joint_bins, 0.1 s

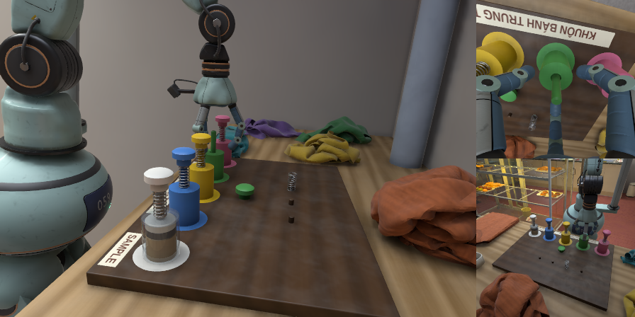R joints -3 7 132 0 35 -57, 333 18 103, 0 0 -100, 50 87 0, 64, tips 0 -40 146, 35 20 147, -34 20 146. Torso joints 294. Base. Camera 368 -687 297, 3 95 -31, 100 -2 4

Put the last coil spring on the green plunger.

129 124 121 128 139 126 87 128 138 128 120 123 128 136 123 128 128 128 128 128
